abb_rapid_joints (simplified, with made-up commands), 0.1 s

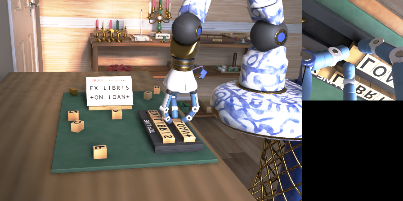R joints -12 23 13 131 -22 31 -47, 372 108 45, 0 -12 -99, -2 99 -12, 21, tips 0 -14 144, 20 5 146, -21 5 146. Torso joints 469. Base. Camera 624 927 377, -20 -93 -32, -98 20 5
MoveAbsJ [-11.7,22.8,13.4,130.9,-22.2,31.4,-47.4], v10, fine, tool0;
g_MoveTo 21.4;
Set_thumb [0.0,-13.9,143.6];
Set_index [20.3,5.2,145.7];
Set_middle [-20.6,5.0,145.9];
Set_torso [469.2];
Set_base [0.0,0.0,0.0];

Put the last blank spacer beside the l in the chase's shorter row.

g_MoveTo 31.0;
Set_thumb [0.0,-26.1,146.1];
Set_index [22.8,10.8,145.8];
Set_middle [-23.1,10.6,146.0];
Set_base [-0.1,-0.1,0.0];
